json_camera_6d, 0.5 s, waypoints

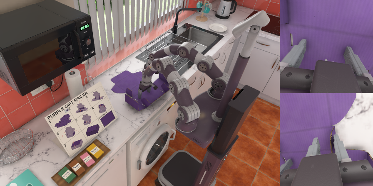R 51 -133 1832, -26 66 70, 67 -40 62, 36. L 34 7 1753, -9 67 74, 71 -47 52, 94. Base. Camera 2137, 2 -73 -69
{"right": {"position": [0.051, -0.133, 1.832], "rotation": [-0.697, -0.632, 0.339, 0.669, -0.404, 0.624], "gripper": 0.036}, "left": {"position": [0.034, 0.007, 1.753], "rotation": [-0.695, -0.573, 0.434, 0.713, -0.471, 0.519], "gripper": 0.094}, "base": [0.000, 0.000, 0.000]}

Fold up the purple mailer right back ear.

{"right": {"position": [0.059, -0.135, 1.852], "rotation": [-0.699, -0.627, 0.344, 0.695, -0.482, 0.533], "gripper": 0.036}, "left": {"position": [0.032, 0.015, 1.762], "rotation": [-0.692, -0.579, 0.431, 0.715, -0.469, 0.517], "gripper": 0.094}, "base": [0.000, 0.000, 0.000]}
